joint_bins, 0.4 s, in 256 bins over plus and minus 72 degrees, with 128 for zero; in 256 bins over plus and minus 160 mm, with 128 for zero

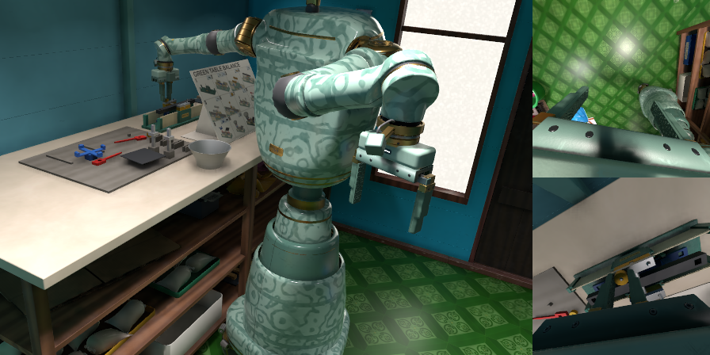R joints 127 111 -123 38 -122 95 161, 60 -816 104, 0 0 -100, -98 -18 0, 23. L joints 88 2 71 88 46 139 40, 410 554 270, 0 0 -100, 0 -100 0, 110. Torso joints 348. Base. Camera 1013 939 603, -61 -69 -39, -77 64 7

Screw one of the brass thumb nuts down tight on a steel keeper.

128 128 128 128 128 128 128 87 128 128 128 128 128 128 128 255 128 128 128 128
